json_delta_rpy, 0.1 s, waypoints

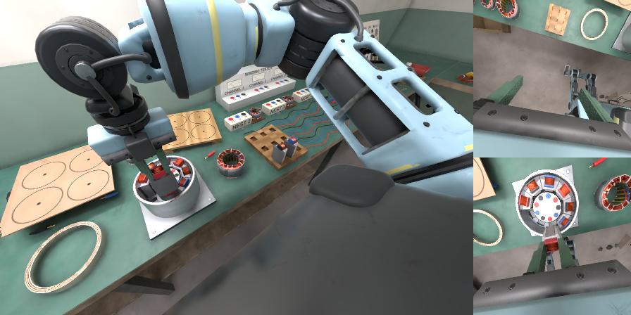R 457 -31 196, 0 0 -100, -4 -100 0, 24. L 279 432 434, 0 0 -100, 0 -100 0, 110. Base. Head -36 48. Camera 193 -46 463, 54 -39 -74, -59 -81 0

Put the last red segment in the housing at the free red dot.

{"right": {"position": {"x": -0.8, "y": 0.4, "z": -25.0}, "grip": 0.00}, "left": {"position": {"x": -0.4, "y": 0.1, "z": 0.5}, "rotation": {"roll": 0.0, "pitch": 0.1, "yaw": 0.0}}, "base": {"forward": -0.2, "left": -0.3, "turn_left": 0.0}, "head": {"pan": 0.5, "tilt": -0.4}}
